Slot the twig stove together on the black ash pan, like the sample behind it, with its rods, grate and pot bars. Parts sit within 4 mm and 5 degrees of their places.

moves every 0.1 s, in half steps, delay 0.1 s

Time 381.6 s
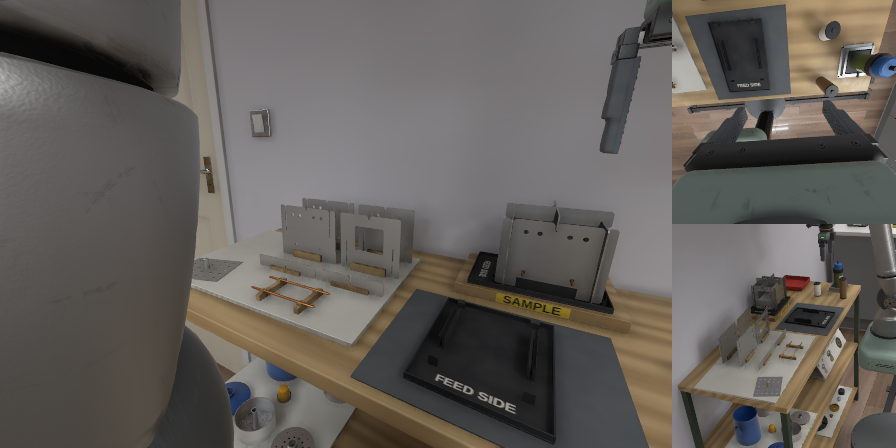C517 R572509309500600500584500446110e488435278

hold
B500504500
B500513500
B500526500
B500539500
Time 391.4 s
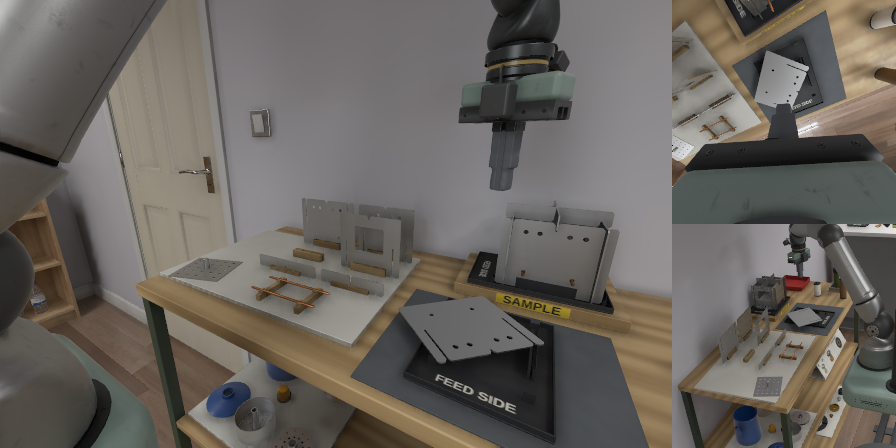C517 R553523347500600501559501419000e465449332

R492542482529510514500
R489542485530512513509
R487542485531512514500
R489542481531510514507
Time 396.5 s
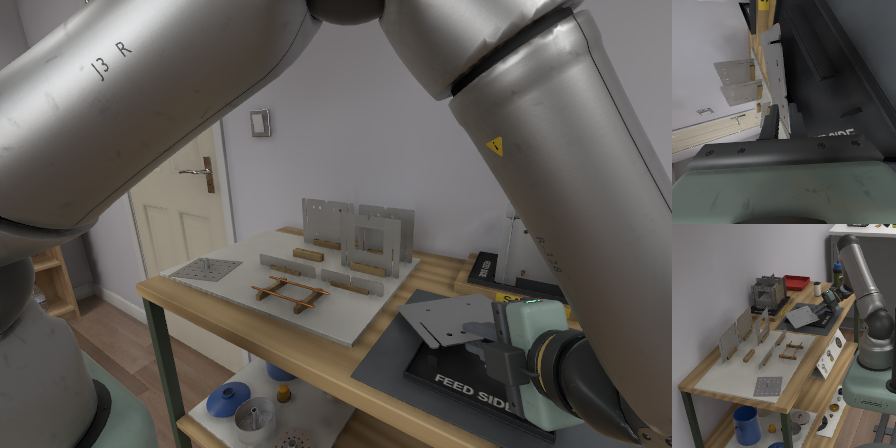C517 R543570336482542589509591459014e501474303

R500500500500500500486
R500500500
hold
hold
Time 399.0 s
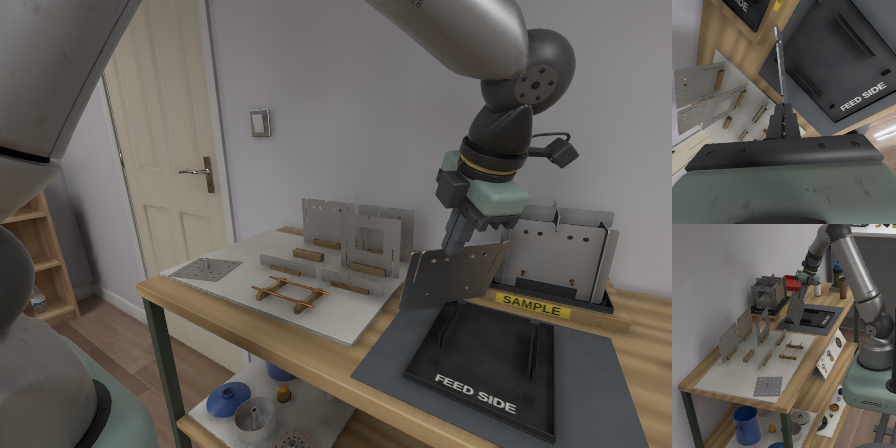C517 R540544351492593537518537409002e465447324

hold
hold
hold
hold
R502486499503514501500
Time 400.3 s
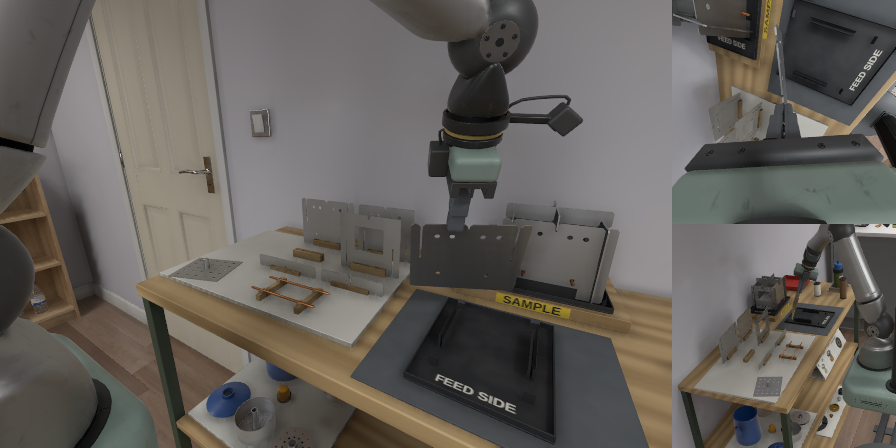C517 R541536352509593535478536410002e455442324

R502496499500534500500
R503502498502534499500
R503504498502532499500
R500502500500518500500
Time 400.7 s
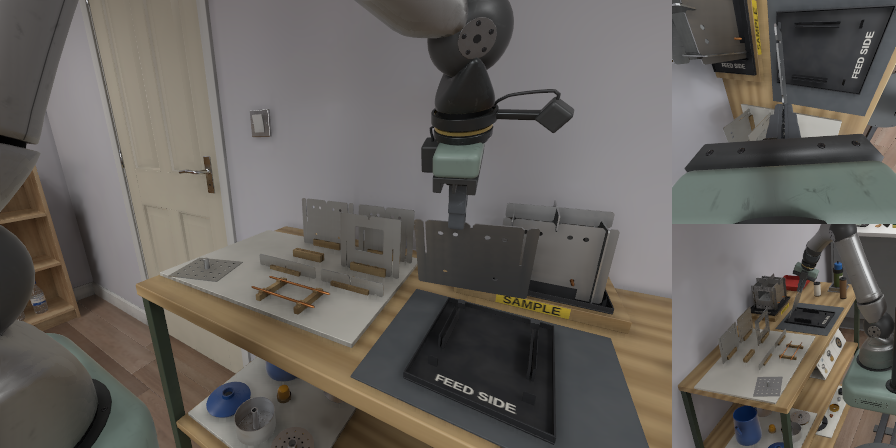C517 R542536352518593532454536419002e451441324

R500498500500506500500
hold
hold
R518500492499514503500
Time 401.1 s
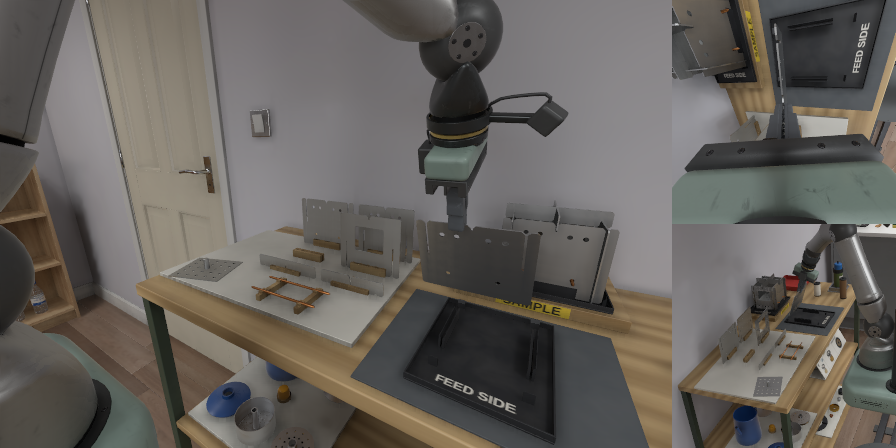C517 R542536352520593530447536423002e450441324

R534500483499530505500
R540500482500536507500
R538498483500536507500
R537500484500536507500
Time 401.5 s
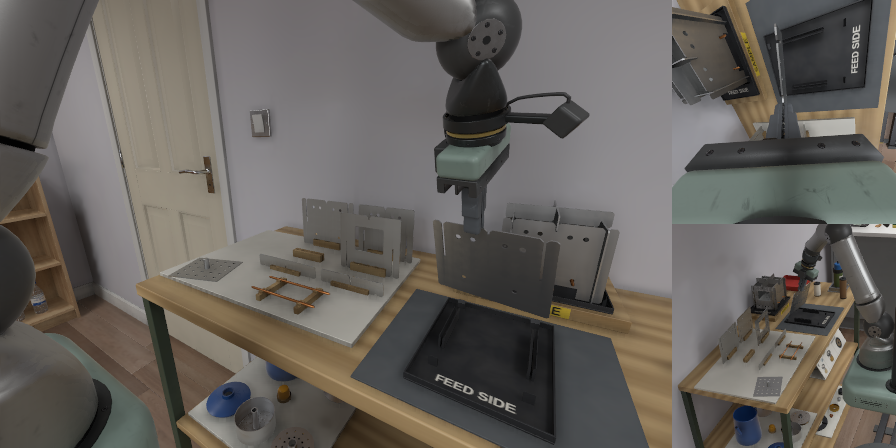C517 R548537349521594526433533434002e453443328

R534500483500536507500
R532500484500536507500
R531500485500536507500
R527502487500536507500
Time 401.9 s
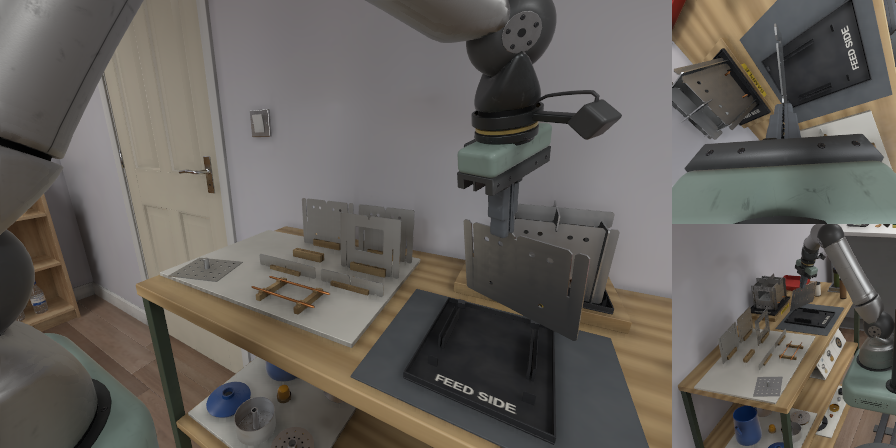C517 R556537345521596519415528455002e459448334

R524500486500536507500
R524502489498536508500
R521502488499536510500
R519502489500536507500
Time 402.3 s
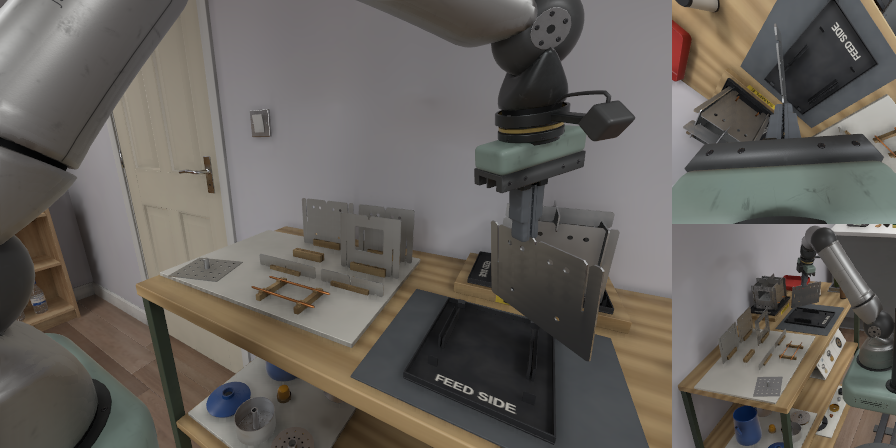C517 R561537342519597513404521481002e464453339

R517502490500536507500
R515502494500536507500
R514504492498536508500
R509504492499536510500
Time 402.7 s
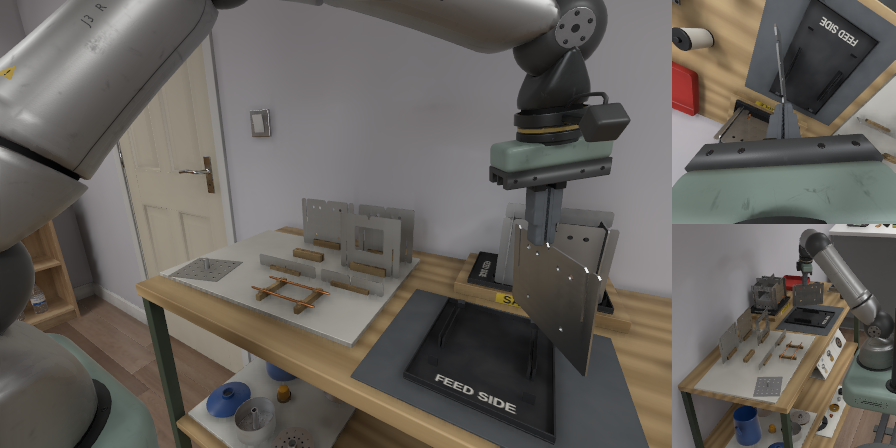C517 R565538340515599508401515509002e469458344

R509502495500536509500
R506502494500536507500
R504504495498536508500e515526519
R502504496498536508500
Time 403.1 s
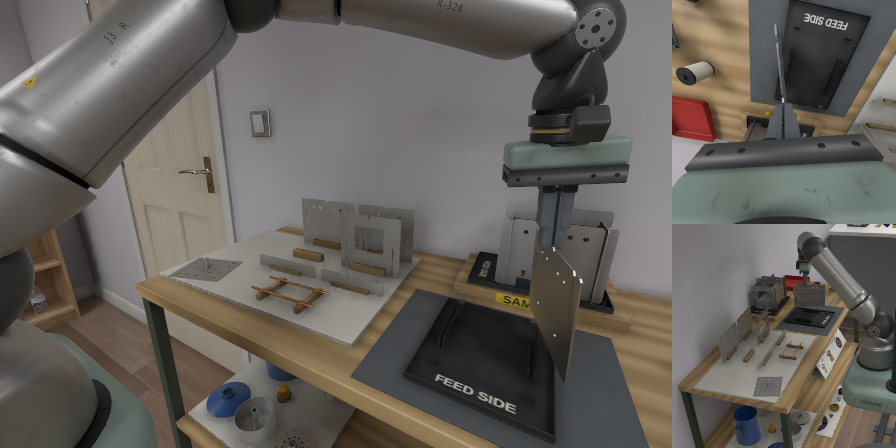C517 R567539339510599504407508536002e473463347

R500504500500534507500
R499502498500520504500
R500500500499506503500
hold
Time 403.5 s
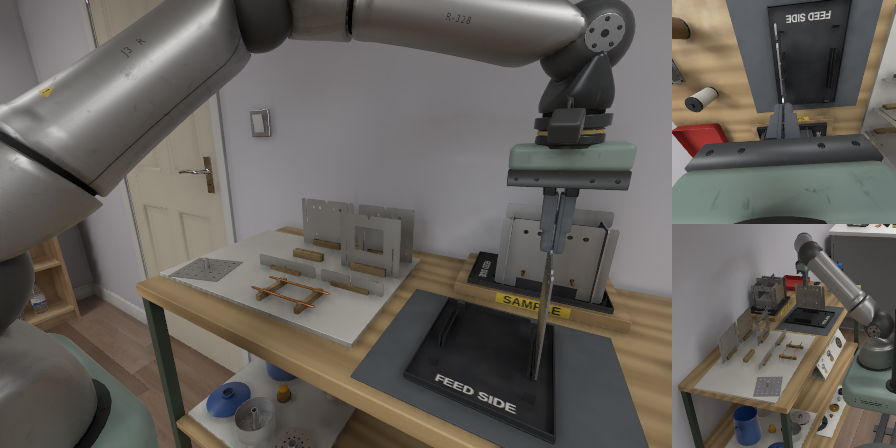C517 R567541338505600502417503556002e476467349

hold
R501504497501500502500
R501510497503500505500
R500516500
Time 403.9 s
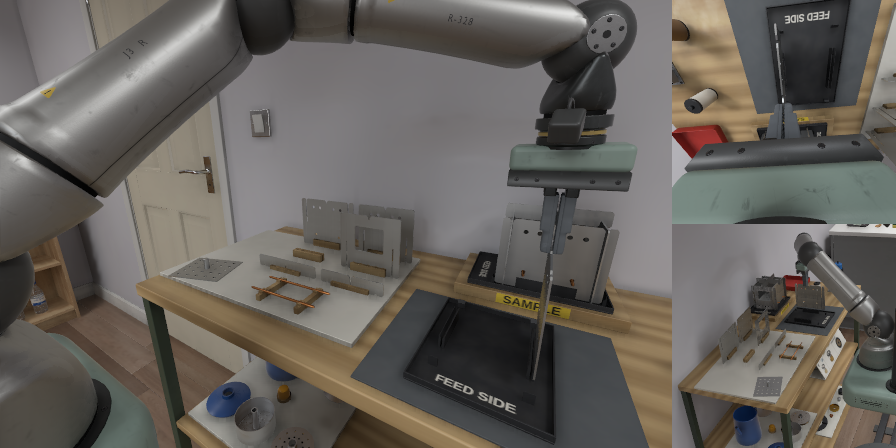C517 R567541338504600501418503556002e477468349

R500518500
R499520498
R499522498
hold
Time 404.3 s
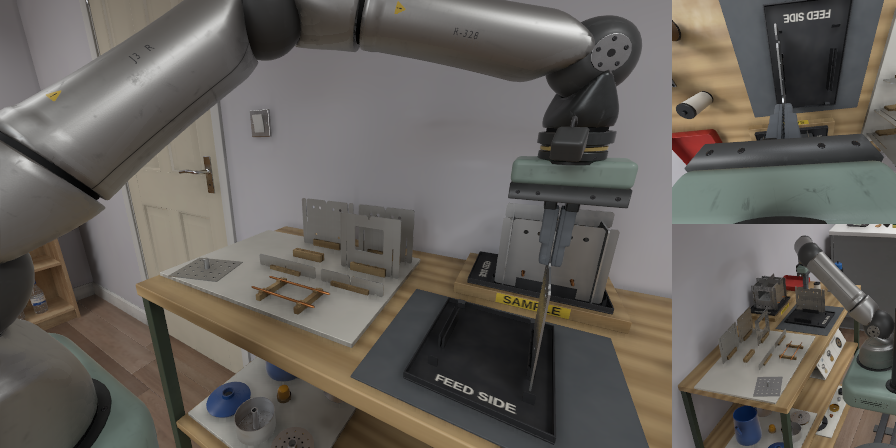C517 R567546338502600503417500557002e478469349

R500502500
hold
hold
R500500500500500500515
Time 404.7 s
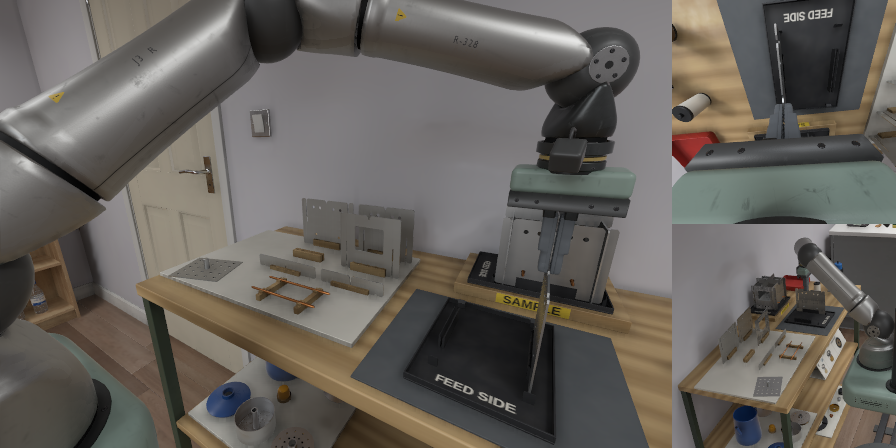C517 R567547338502600503417500556002e479470349

hold
hold
hold
hold
